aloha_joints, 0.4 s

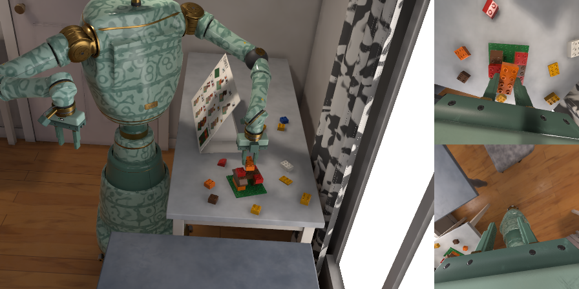R joints -9 77 22 133 133 -131 -41, 303 -399 310, 0 0 -100, -81 -59 0, 45. L joints 75 31 -92 74 103 -89 41, 528 203 125, -1 0 -100, 50 87 0, 30. Torso joints 376. Base. Camera 1537 -829 1265, -61 52 -60, 61 79 7
[1.317, 0.545, -1.607, 1.298, 1.799, -1.547, 0.723, 0.28, -0.163, 1.341, 0.390, 2.313, 2.323, -2.286, -0.711, 0.41, 0.376, 0.000, 0.000, 0.000]

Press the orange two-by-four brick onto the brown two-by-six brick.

[1.267, 0.545, -1.593, 1.161, 1.773, -1.481, 0.721, 0.19, -0.164, 1.340, 0.390, 2.313, 2.324, -2.287, -0.711, 0.41, 0.376, 0.000, 0.000, 0.000]
